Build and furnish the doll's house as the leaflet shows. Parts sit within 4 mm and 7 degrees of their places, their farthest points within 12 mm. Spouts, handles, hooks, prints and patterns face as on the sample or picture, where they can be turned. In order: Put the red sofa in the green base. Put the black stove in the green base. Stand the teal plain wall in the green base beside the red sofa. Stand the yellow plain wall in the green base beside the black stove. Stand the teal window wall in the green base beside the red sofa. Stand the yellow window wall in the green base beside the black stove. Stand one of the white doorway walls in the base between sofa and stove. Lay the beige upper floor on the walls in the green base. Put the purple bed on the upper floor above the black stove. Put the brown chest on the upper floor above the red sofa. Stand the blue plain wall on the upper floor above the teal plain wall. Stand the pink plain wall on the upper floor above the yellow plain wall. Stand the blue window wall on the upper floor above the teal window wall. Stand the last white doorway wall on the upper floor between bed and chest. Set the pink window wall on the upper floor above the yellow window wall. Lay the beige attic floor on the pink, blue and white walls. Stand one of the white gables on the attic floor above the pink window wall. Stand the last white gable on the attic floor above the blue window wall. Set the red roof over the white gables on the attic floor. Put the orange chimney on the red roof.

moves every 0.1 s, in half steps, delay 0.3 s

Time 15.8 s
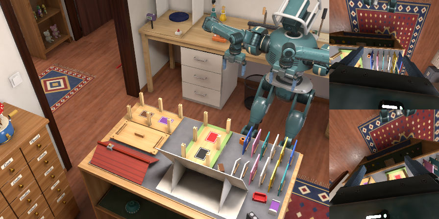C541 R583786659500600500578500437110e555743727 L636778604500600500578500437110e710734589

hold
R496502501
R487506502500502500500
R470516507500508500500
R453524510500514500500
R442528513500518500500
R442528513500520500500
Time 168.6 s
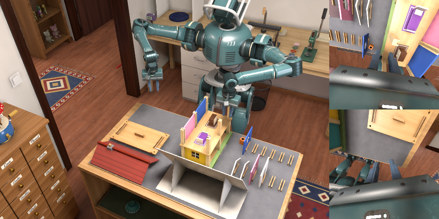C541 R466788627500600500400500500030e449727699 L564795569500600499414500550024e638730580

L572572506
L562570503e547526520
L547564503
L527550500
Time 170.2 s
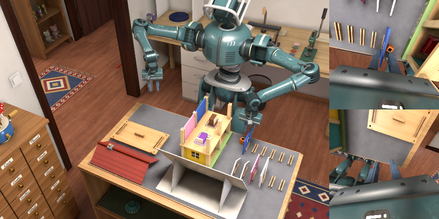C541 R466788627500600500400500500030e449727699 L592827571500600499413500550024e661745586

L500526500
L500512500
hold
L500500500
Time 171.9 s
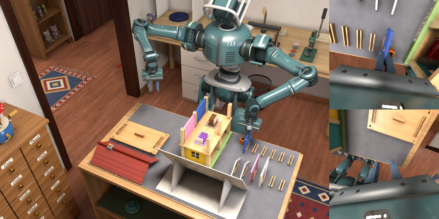C541 R466788626500600500400500500030e449728699 L592834571500600500413500550005e660747585

L475430504502536499500
L472442503500538500500
L470450503500538500500
L465454503500536500500e470474490
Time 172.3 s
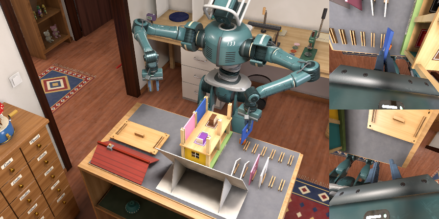C541 R466788627500600500400500500030e449727699 L590816571500600499423501563005e661742586

L461456504500536500500e464472489
L456460505500538500500
L454464505500538500500
L453464507500538500500
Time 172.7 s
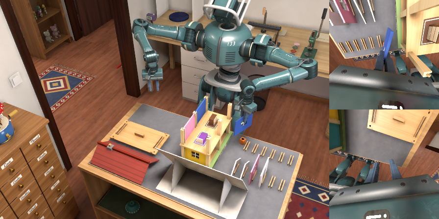C541 R466788626500600500400500500030e449727699 L583805572501600499443501582005e656737585

L456464511501536502500
L458462517501536502500
L461462521500536500500
L465462526500538500500
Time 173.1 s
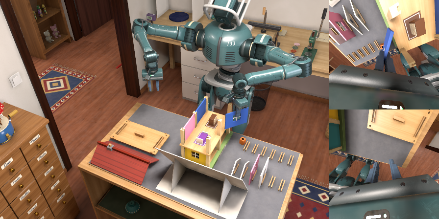C541 R466788626500600500400500500030e449727699 L573796573501600499469501595005e647732582

L467462529500538500500
L471462534500536500500e472476503
L474462539500536500500e474474505
L479462543500538500500
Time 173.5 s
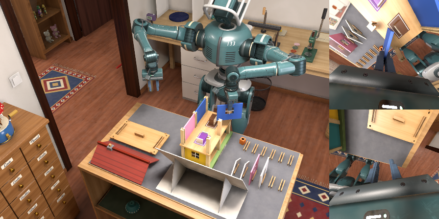C541 R466788626500600500400500500030e449727699 L564788578500600500497500600005e640728581

L483462548500538500500
L485462554500536500500
L484460562501532502500
L482468563500524500500
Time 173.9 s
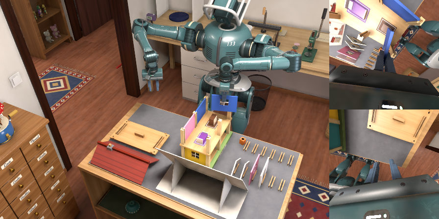C541 R466788626500600500400500500030e449727699 L558780586500600499525501597005e634724581

L485486554500514500500
L491506534502506499500
L496518515
L500518503
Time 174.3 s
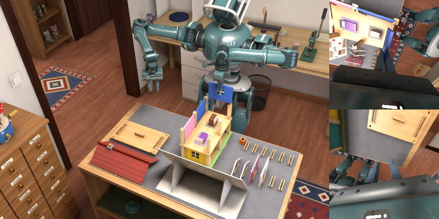C541 R466788626500600500400500500030e449727699 L554772599500600499547501588005e628719583

L500510500
hold
hold
hold
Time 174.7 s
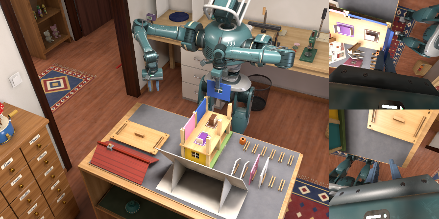C541 R466788626500600500400500500030e449727699 L553774603500600500550500587005e626719582

hold
L499502498
L499506498
L498508501
L498510501
L500510500
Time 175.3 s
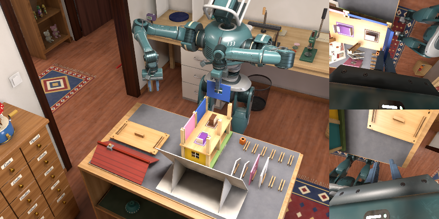C541 R466788627500600500400500500030e449727699 L553775603500600500550500587005e626720582

L500510500
L500510500
L500510500e501496502
L500506500
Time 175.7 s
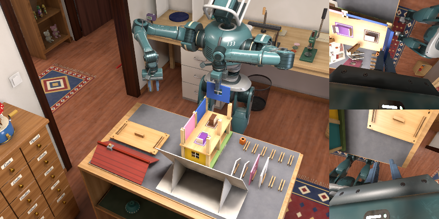C541 R466788626500600500400500500030e449727699 L553777603500600500550500587005e625720582

L500504500
hold
L500500500
hold
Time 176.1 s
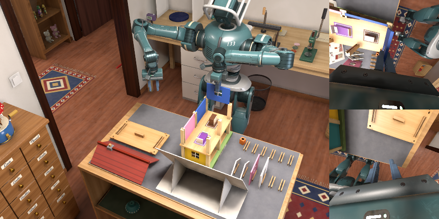C541 R466788627500600500400500500030e449727699 L553779603500600500550500587005e625720582

hold
L500510500
L500522500
L500542500
L500558500
L499568498
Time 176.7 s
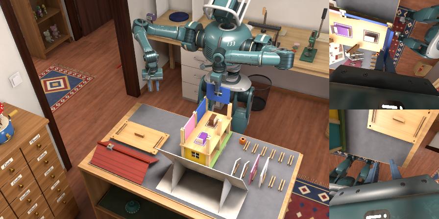C541 R466788627500600500400500500030e449727699 L553779603500600500550500587005e625721582

L499570498
L499564498
L500552497
L500536497
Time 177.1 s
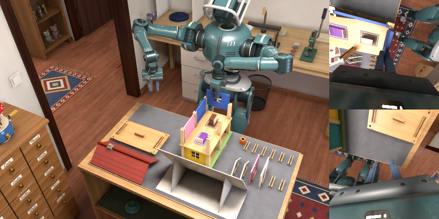C541 R466788627500600500400500500030e449727699 L553791604500600500550500587005e624726580

L499520498
L499508498
hold
hold
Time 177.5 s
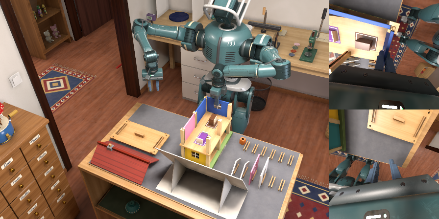C541 R466788627500600500400500500030e449727699 L553803604500600500550500587005e622732578

L499500498500500500519
hold
hold
hold
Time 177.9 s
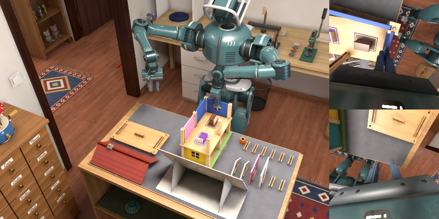C541 R466788627500600500400500500030e449727699 L553804604500600500550500587005e622732578

L500496500
L500486500
L500472500e504482505
L503454500e509470508
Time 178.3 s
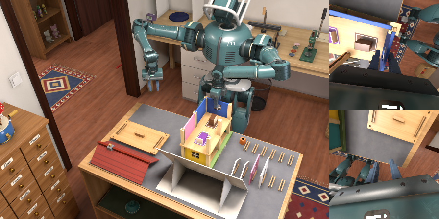C541 R466788626500600500400500500030e449727699 L553804603500600500550500587024e622732578

L505442496
L513452478500498500500
L524472452500494500500
L537492430500482500500
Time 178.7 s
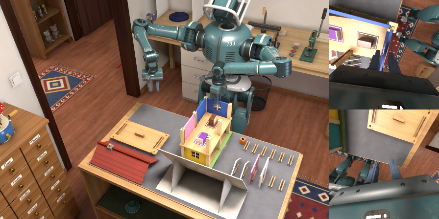C541 R466788626500600500400500500030e449727699 L553796603500600500550500587024e623729579

L545506417500472500500
L543514421500468500500
L536516428500464500500
L534516435500462500500
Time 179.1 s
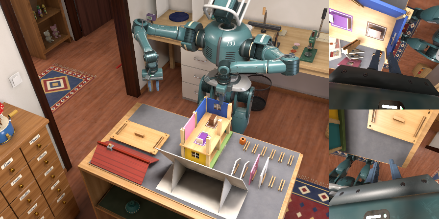C541 R466788626500600500400500500030e449727699 L559791592500600500541500591024e632728580

L533516438500464500500e529510506
L535516437499464498500e528504507
L532514436497462500500
L532516439498462501500
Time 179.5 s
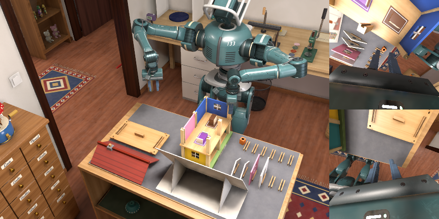C541 R466788626500600500400500500030e449727699 L568795576500600500516500599024e642732580

L533518438500462500500
L535516437500462500500
L535514437500464500500
L533516438499464498500
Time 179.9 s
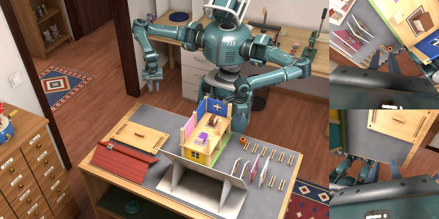C541 R466788627500600500400500500030e449727699 L575798562500600499487500599024e648734582

L533516438499462498500
L533516438500462500500
L533516438500464500500
L533516438498464501500
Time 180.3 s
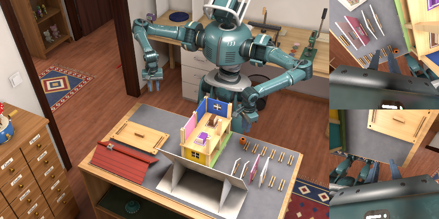C541 R466788626500600500400500500030e449727699 L583802548501600499460501592024e650737582

L533518438497464500500e488504494
L533522438499462498500
L532526436500464500500
L536540431500466500500
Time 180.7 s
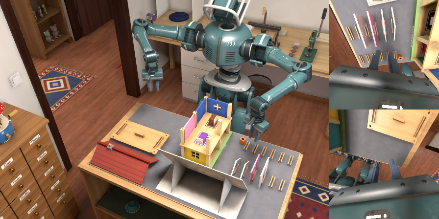C541 R466788626500600500400500500030e449727699 L591805535500600499436501577024e650739581

L536554431500468500500
L528562447498478501500
L516562468497488500500
L506550485
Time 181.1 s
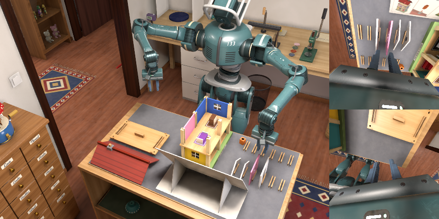C541 R466788627500600500400500500030e449727699 L598813520501600500418501557024e645742579

L502534496
L500518500
hold
hold
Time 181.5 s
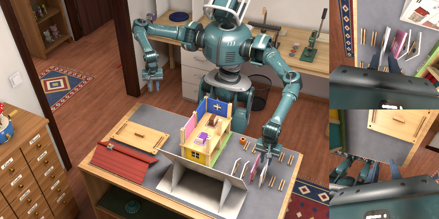C541 R466788626500600500400500500030e449727699 L602825514501600499413501550024e639750577

hold
L500512500
L500528500
L500544500
L500550497
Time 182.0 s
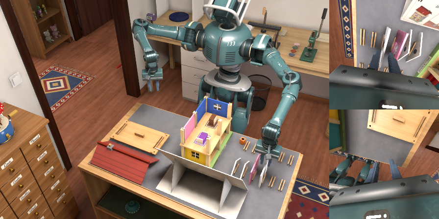C541 R466788626500600500400500500030e449727699 L602826514501600499413502550024e639751577

L502542499
L500526500
L500510500
hold
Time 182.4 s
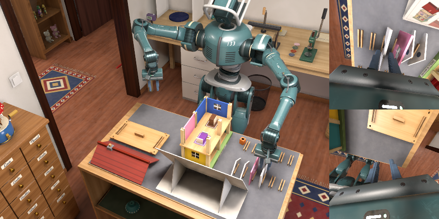C541 R466788626500600500400500500030e449727699 L602835514501600499413501550024e636755577

L499500498
L500500500500500500476
L500500500
hold
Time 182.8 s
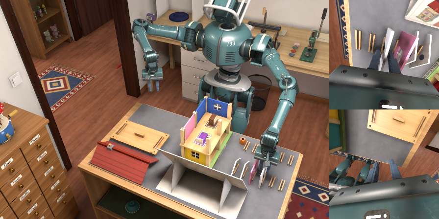C541 R466788626500600500400500500030e449727699 L602838514501600499413501550024e636757577

hold
hold
hold
L500498500
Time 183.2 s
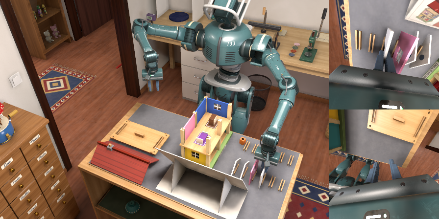C541 R466788626500600500400500500030e449727699 L602838514501600499413501550006e635757577

L500488500
L500472500
L498452501
L500434503500504500500
L496414505500512500500
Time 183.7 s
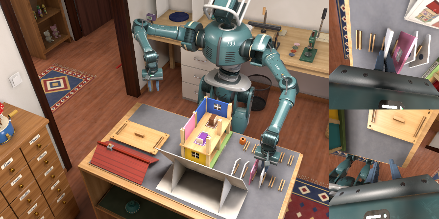C541 R466788626500600500400500500030e449727699 L602836514501600499413502550005e636757577

L493400508502518499500e514450505
L488398511502526499500e509450506
L487404512500534500500e509456506
L484414515501538502500e505460506
